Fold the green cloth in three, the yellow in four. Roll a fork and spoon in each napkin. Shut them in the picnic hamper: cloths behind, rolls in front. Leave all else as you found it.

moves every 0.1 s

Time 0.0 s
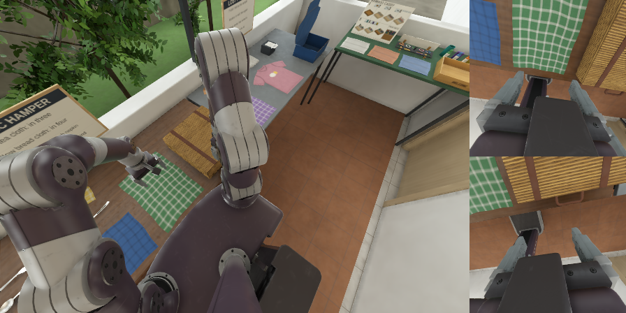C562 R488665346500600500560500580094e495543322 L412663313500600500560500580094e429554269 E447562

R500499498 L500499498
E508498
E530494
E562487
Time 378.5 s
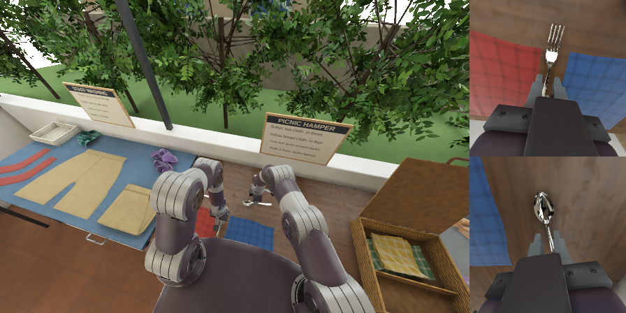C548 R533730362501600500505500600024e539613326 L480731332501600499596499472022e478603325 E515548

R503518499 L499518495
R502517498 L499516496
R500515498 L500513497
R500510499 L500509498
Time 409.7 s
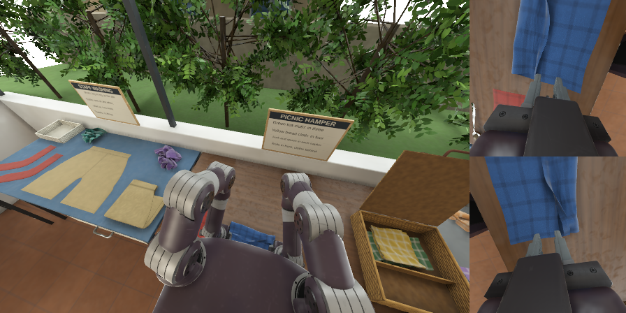C548 R545727292487597522527482594028e552619323 L491728308523597512472518406028e489607324 E515548

R496501487485501493500 L496502486492498514500
R495502488488501492500e463480484 L497502487494499513500
R496502490491501493500 L497502489495500511500
R497501491494501495500 L498502491497500508500
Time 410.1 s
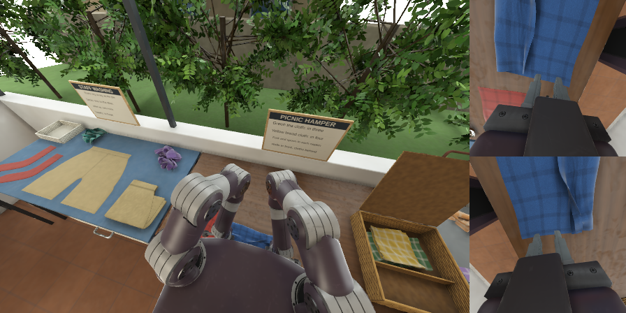C548 R544729288497600505528496596028e538613320 L489730303505600502472503404028e501606319 E515548

R498501494495500497500 L499502494498500505500
hold
R499500499
L500499499
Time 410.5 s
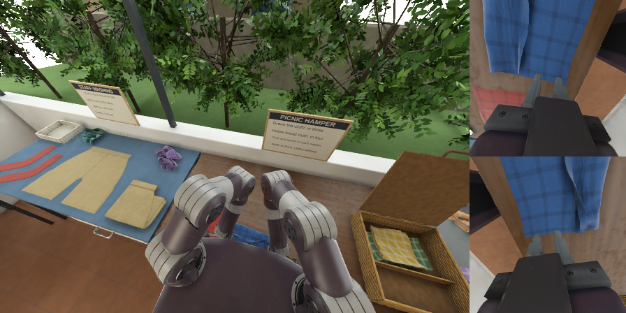C548 R543729286500600500528500596028e534612319 L489730302500600500472500404028e503606317 E515548

hold
hold
hold
B496501500
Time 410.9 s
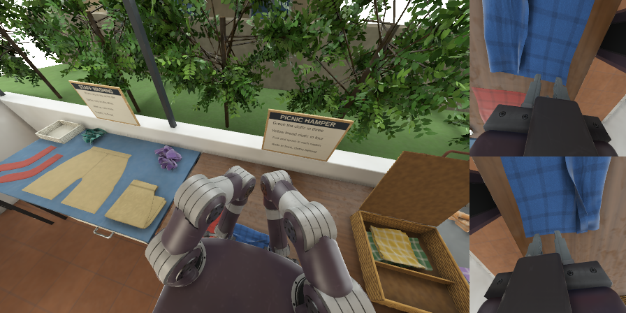C548 R543729286500600500528500596028e534612319 L489730302500600500472500404028e503606318 E515548

B485502500
B475503500
B473503500
B483502500
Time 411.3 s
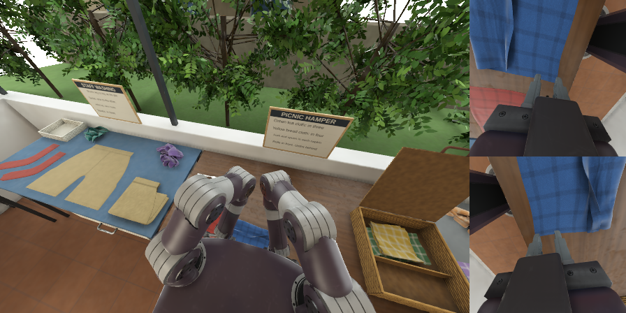C548 R543729285500600500528500596028e534612318 L489730301500600500472500404028e503606317 E515548

hold
hold
hold
hold
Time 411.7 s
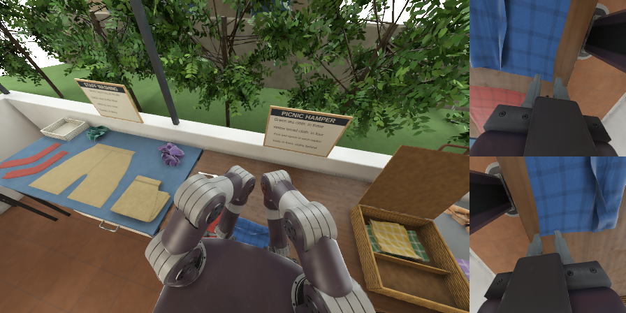C548 R543729286500600500528500596028e534612318 L489730302500600500472500404028e503606317 E515548

hold
hold
hold
hold
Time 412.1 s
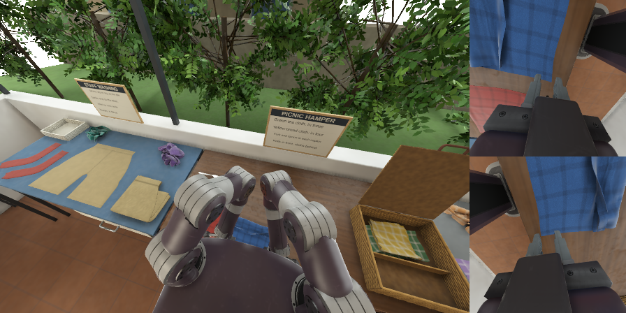C548 R544729286500600500528500596028e535612320 L489730302500600500472500404028e504606318 E515548

hold
hold
hold
Le496498497
